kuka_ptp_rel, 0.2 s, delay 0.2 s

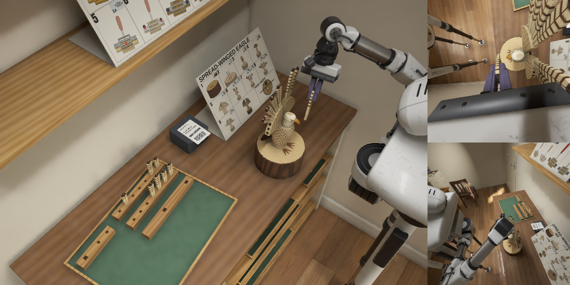R joints 94 107 -55 110 -39 107 121, 527 -137 1233, -6 34 -94, 100 8 -3, 6. Torso joints 670. Base. Camera 180 837 2209, 39 -50 -78, -80 -60 -1

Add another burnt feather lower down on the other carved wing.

PTP_REL {A1 -4.17, A2 0.55, A3 -4.38, A4 -11.31, A5 -1.62, A6 2.22, A7 -6.49}
GRIP(0.0)
